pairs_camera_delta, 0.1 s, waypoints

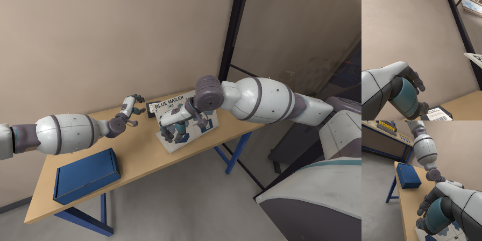R -30 77 553, 1 75 67, -97 -17 20, 7, tips 21 44 153, 30 71 154, 6 72 154. L -241 -96 819, 36 -7 93, 19 98 0, 31, tips 21 -32 153, 30 -84 154, 6 -84 154. Base. Head -25 42. Camera 663, 0 -74 -67

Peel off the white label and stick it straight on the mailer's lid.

R: position x=+0 y=+0 z=+2 rotation rx=-0.2 ry=+0.0 rz=+0.0 grip=+1 thumb thumb_x=+0 thumb_y=+1 thumb_z=+0 index index_x=+0 index_y=+0 index_z=+0 middle middle_x=+0 middle_y=+0 middle_z=+0 | L: position x=+15 y=+43 z=+82 rotation rx=-0.2 ry=+0.1 rz=+0.0 grip=+1 thumb thumb_x=+0 thumb_y=+0 thumb_z=+0 index index_x=+0 index_y=+0 index_z=+0 | base forward=+0 left=+0 turn_left=+0.0 | head pan=+0.5 tilt=-0.1
